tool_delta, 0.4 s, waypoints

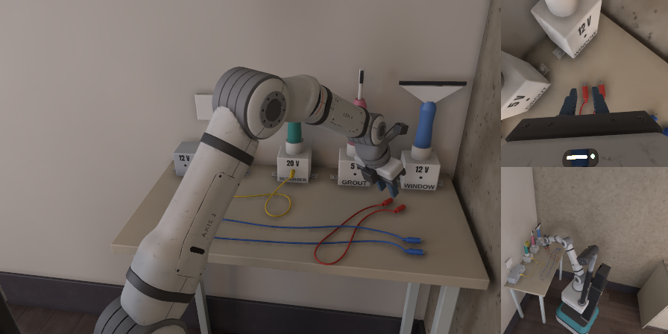R 314 601 907, 38 89 26, 56 0 -83, 28. Base. Camera 648, -3 49 87, 100 6 0

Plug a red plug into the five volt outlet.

R483501526500500501500 B500500500
